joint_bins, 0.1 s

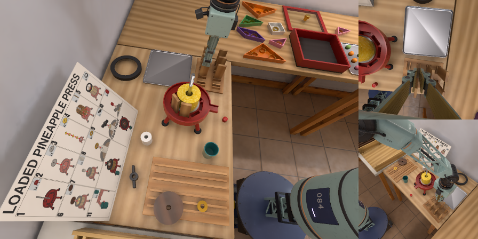R joints 40 41 97 0 42 -37, 648 -517 121, 0 0 -100, -5 -100 0, 9. Torso joints 146. Base. Camera 746 74 680, -2 -45 -89, -99 -12 8

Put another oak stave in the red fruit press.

128 126 128 128 130 128 0 128 128 128 128
